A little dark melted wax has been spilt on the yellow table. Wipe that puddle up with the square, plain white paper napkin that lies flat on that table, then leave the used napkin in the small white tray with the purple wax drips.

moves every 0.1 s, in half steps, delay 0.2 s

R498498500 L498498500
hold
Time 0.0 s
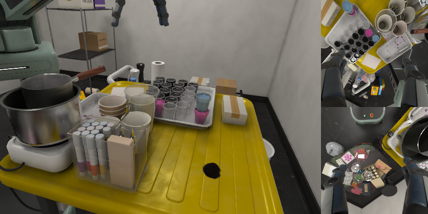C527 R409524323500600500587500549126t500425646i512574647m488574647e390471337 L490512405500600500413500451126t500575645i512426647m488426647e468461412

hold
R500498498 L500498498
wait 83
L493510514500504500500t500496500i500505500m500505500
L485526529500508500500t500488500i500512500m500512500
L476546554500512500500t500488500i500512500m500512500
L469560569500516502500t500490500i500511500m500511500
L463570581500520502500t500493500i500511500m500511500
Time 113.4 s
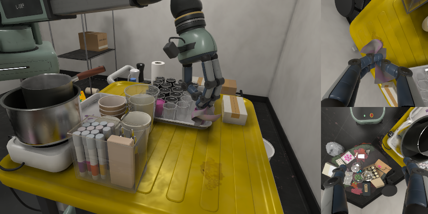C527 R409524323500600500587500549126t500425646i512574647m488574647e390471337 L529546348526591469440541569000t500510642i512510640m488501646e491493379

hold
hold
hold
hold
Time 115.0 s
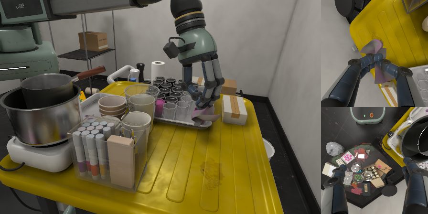C527 R409524323500600500587500549126t500425646i512574647m488574647e390471337 L529546348526591469440541569000t500510642i512510640m488501646e491493379

hold
hold
hold
hold
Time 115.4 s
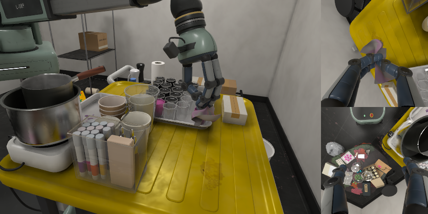C527 R409524323500600500587500549126t500425646i512574647m488574647e390471337 L529546348526591469440541569000t500510642i512510640m488501646e491493379

hold
hold
hold
hold
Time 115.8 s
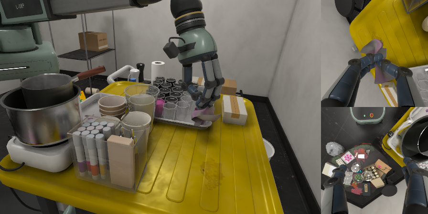C527 R409524323500600500587500549126t500425646i512574647m488574647e390471337 L529546348526591469440541569000t500510642i512510640m488501646e491493379

hold
hold
hold
hold
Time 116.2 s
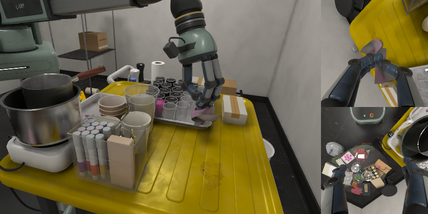C527 R409524323500600500587500549126t500425646i512574647m488574647e390471337 L529546348526591469440541569000t500510642i512510640m488501646e491493379

hold
hold
hold
hold
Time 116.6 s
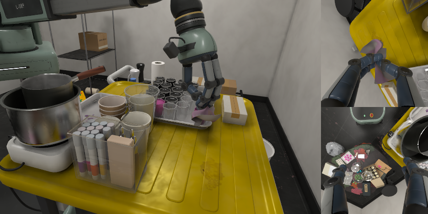C527 R409524323500600500587500549126t500425646i512574647m488574647e390471337 L529546348526591469440541569000t500510642i512510640m488501646e491493379

hold
hold
hold
hold
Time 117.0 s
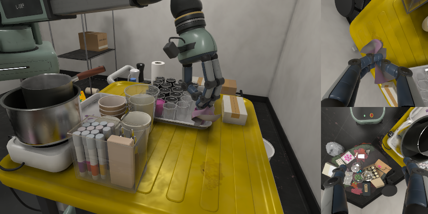C527 R409524323500600500587500549126t500425646i512574647m488574647e390471337 L529546348526591469440541569000t500510642i512510640m488501646e491493379

hold
hold
hold
hold
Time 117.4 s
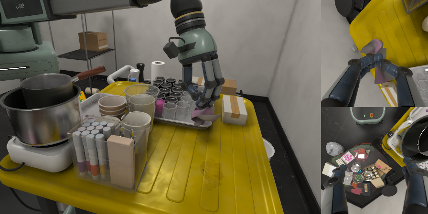C527 R409524323500600500587500549126t500425646i512574647m488574647e390471337 L529546348526591469440541569000t500510642i512510640m488501646e491493379

hold
hold
hold
hold
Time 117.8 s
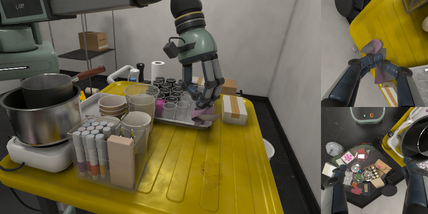C527 R409524323500600500587500549126t500425646i512574647m488574647e390471337 L529546348526591469440541569000t500510642i512510640m488501646e491493379

hold
hold
hold
hold
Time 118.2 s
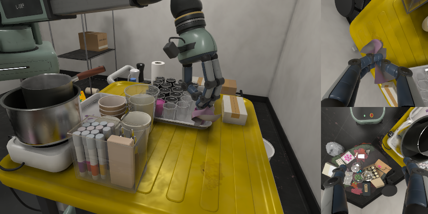C527 R409524323500600500587500549126t500425646i512574647m488574647e390471337 L529546348526591469440541569000t500510642i512510640m488501646e491493379

hold
hold
hold
hold
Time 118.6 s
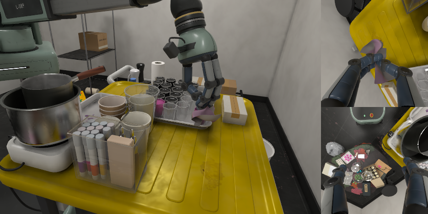C527 R409524323500600500587500549126t500425646i512574647m488574647e390471337 L529546348526591469440541569000t500510642i512510640m488501646e491493379

hold
hold
hold
hold
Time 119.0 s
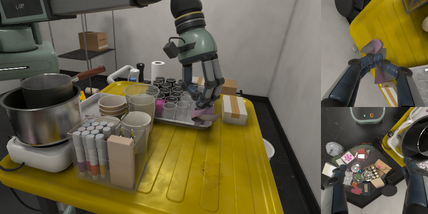C527 R409524323500600500587500549126t500425646i512574647m488574647e390471337 L529546348526591469440541569000t500510642i512510640m488501646e491493379

hold
hold
hold
L501514494498506498500
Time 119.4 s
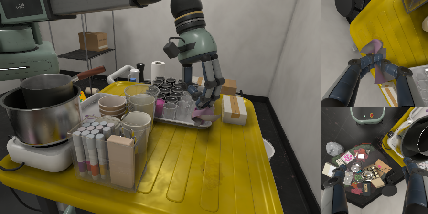C527 R409524323500600500587500549126t500425646i512574647m488574647e390471337 L529546348526591469440541569000t500510642i512510640m488501646e491493379

L502532487495512497500
L502558481491520496500
L503574475489528494500
L504588471486532493500
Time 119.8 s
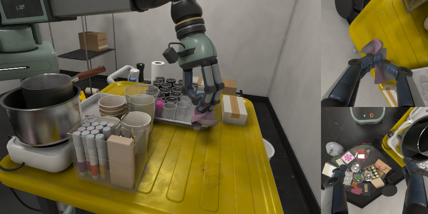C527 R409524323500600500587500549126t500425646i512574647m488574647e390471337 L529549347526591467443542571000t500510642i512510640m488501646e491495379

L506594466484534493500
L506594466487532494500
L508588468489526494500
L509574472493516495500
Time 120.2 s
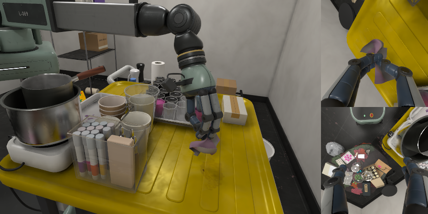C527 R409524323500600500587500549126t500425646i512574647m488574647e390471337 L530565342522587455458550576000t500510642i512510640m488501646e494509380

L509558476495508497500
L508544480
L507532486
L509520502
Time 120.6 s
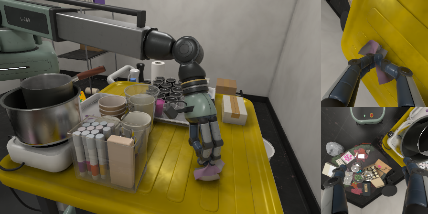C527 R409524323500600500587500549126t500425646i512574647m488574647e390471337 L532577337519584450467554578000t500510642i512510640m488501646e497523379

L508508519
L498504531
L486504531
L473504520
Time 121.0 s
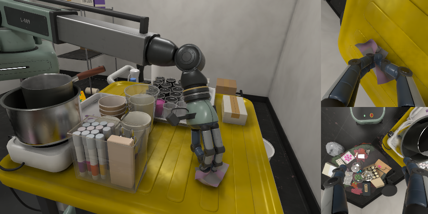C527 R409524323500600500587500549126t500425646i512574647m488574647e390471337 L533580337519584449467554577000t500509642i512510640m488501646e499526379

L468504502t500483491
L472504483
L484504471
L502504469
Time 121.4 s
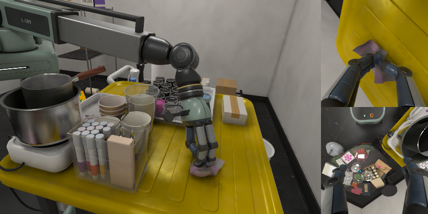C527 R409524323500600500587500549126t500425646i512574647m488574647e390471337 L529580340520584449467554577000t500509642i512510640m488501646e495526382

L517504474
L526504489
L527504505
L518504521
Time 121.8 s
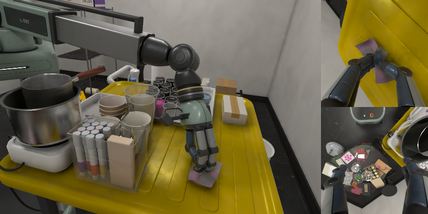C527 R409524323500600500587500549126t500425646i512574647m488574647e390471337 L530580336519584450467554578000t500509642i512510640m488501646e496526378

L506504529
L489504527
L477504519
L472502502
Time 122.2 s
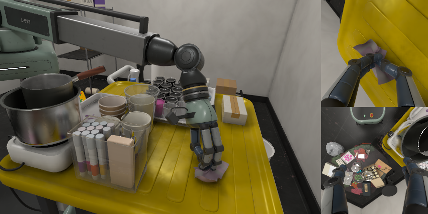C527 R409524323500600500587500549126t500425646i512574647m488574647e390471337 L532580338519584449467554577000t500509642i512510640m488500646e499526380

L475502487
L485502476
L500504471
L514504479
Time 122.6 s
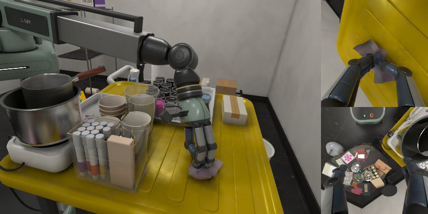C527 R409524323500600500587500549126t500425646i512574647m488574647e390471337 L529580338520584449467554577000t500509642i512510640m488500646e495526380

L522500487
L520484496
R500500500 L512462500
L502428502500498502500
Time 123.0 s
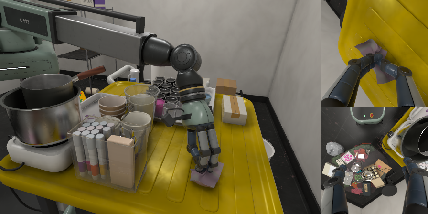C527 R409524323500600500587500549126t500425646i512574647m488574647e390471337 L531580336519584450467554578000t500509642i512510640m488500646e497526378

L495406507502496502500
L489392516507488505500
L483392526511480506500
L476404535516472509500
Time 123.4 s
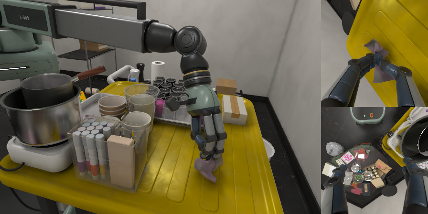C527 R409524323500600500587500549126t500425646i512574647m488574647e390471337 L532569336519585450466553577000t500509642i512510640m488500646e498518378

L474418542518466511500
L472430544521464512500
L474438544521464512500
L476446542518466511500
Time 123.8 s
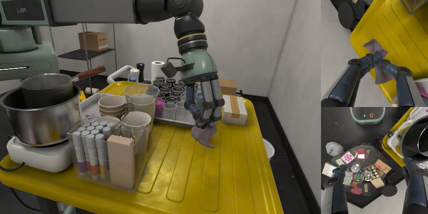C527 R409524323500600500587500549126t500425646i512574647m488574647e390471337 L528553343522590462450544575000t500509642i512510640m488501646e493502378

L479454537516470509500
L483464528512478508500
L487474519509484506500
L492484512
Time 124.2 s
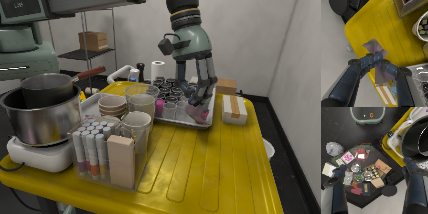C527 R409524323500600500587500549126t500425646i512574647m488574647e390471337 L524545350522594476434533568000t500509642i512510640m488501646e489491377

hold
hold
hold
hold
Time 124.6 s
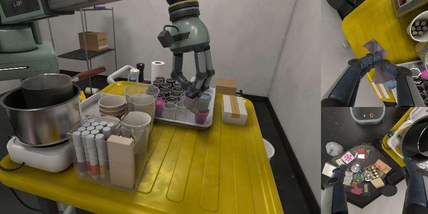C527 R409524323500600500587500549126t500425646i512574647m488574647e390471337 L523542352521596480430529565000t500509642i512510640m488501646e488488377

hold
hold
hold
hold
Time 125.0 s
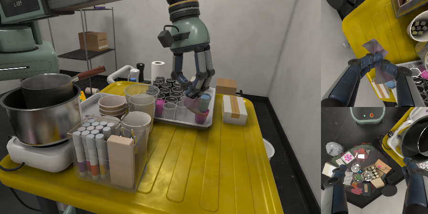C527 R409524323500600500587500549126t500425646i512574647m488574647e390471337 L523542352521596480430529565000t500509642i512510640m488501646e489488377

hold
hold
hold
hold
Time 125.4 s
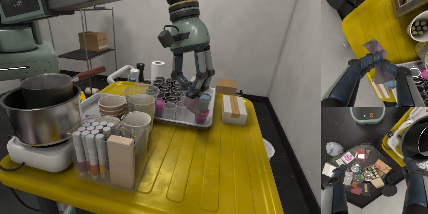C527 R409524323500600500587500549126t500425646i512574647m488574647e390471337 L523542352521596480430529565000t500509642i512510640m488501646e489488377

hold
hold
hold
hold
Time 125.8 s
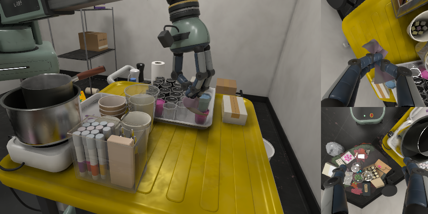C527 R409524323500600500587500549126t500425646i512574647m488574647e390471337 L523542352521596480430529565000t500509642i512510640m488501646e489488377

hold
hold
hold
hold
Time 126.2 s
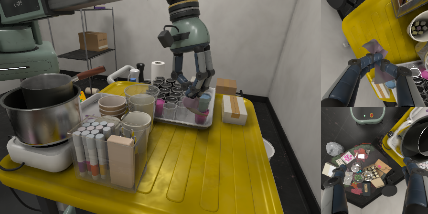C527 R409524323500600500587500549126t500425646i512574647m488574647e390471337 L523542352521596480430529565000t500509642i512510640m488501646e489488377

hold
hold
hold
hold
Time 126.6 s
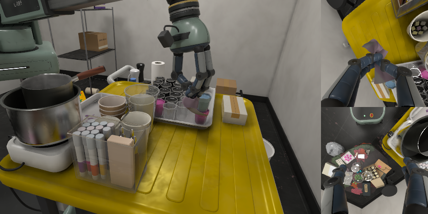C527 R409524323500600500587500549126t500425646i512574647m488574647e390471337 L523542352521596480430529565000t500509642i512510640m488501646e489488377

hold
hold
hold
hold
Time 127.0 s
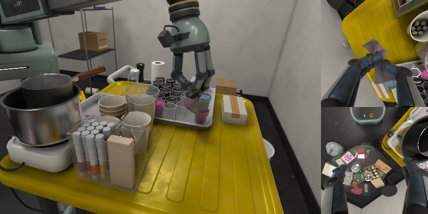C527 R409524323500600500587500549126t500425646i512574647m488574647e390471337 L523542352521596480430529565000t500509642i512510640m488501646e489488377

hold
hold
hold
hold
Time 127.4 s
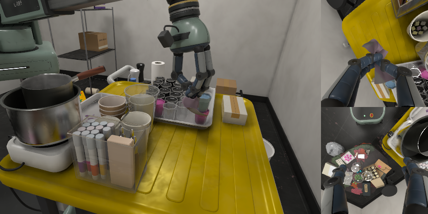C527 R409524323500600500587500549126t500425646i512574647m488574647e390471337 L523542352521596480430529565000t500509642i512510640m488501646e489488377

hold
hold
hold
hold
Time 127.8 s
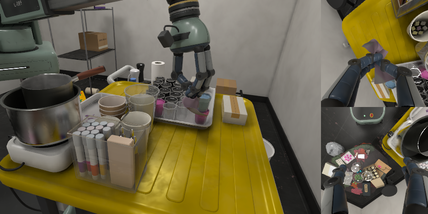C527 R409524323500600500587500549126t500425646i512574647m488574647e390471337 L523542352521596480430529565000t500509642i512510640m488501646e489488377

hold
hold
hold
hold
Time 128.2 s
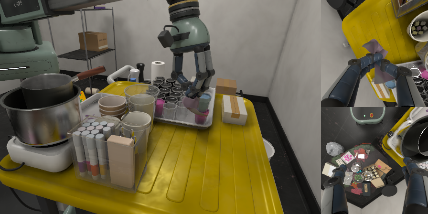C527 R409524323500600500587500549126t500425646i512574647m488574647e390471337 L523542352521596480430529565000t500509642i512510640m488501646e489488377

hold
hold
hold
hold
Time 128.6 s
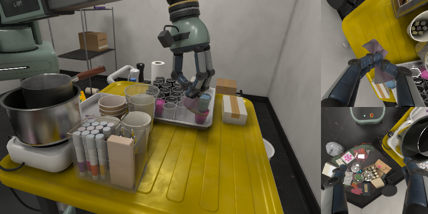C527 R409524323500600500587500549126t500425646i512574647m488574647e390471337 L523542352521596480430529565000t500509642i512510640m488501646e489488377

hold
hold
hold
hold
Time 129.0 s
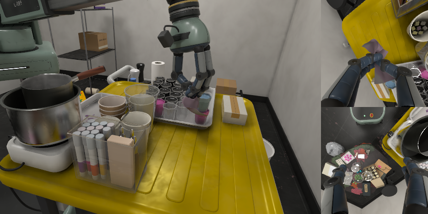C527 R409524323500600500587500549126t500425646i512574647m488574647e390471337 L523542352521596480430529565000t500509642i512510640m488501646e489488377

hold
hold
hold
hold
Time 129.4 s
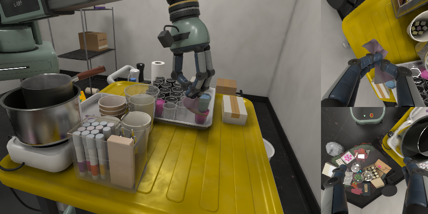C527 R409524323500600500587500549126t500425646i512574647m488574647e390471337 L523542352521596480430529565000t500509642i512510640m488501646e489488377

hold
hold
hold
hold
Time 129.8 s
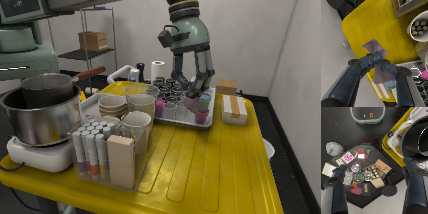C527 R409524323500600500587500549126t500425646i512574647m488574647e390471337 L523542352521596480430529565000t500509642i512510640m488501646e489488377

hold
hold
hold
hold
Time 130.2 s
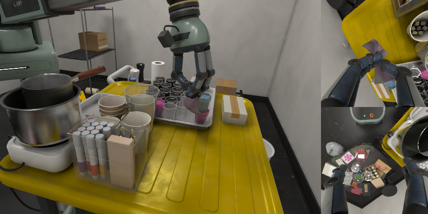C527 R409524323500600500587500549126t500425646i512574647m488574647e390471337 L523542352521596480430529565000t500509642i512510640m488501646e489488377

hold
hold
hold
L485490515502496502500
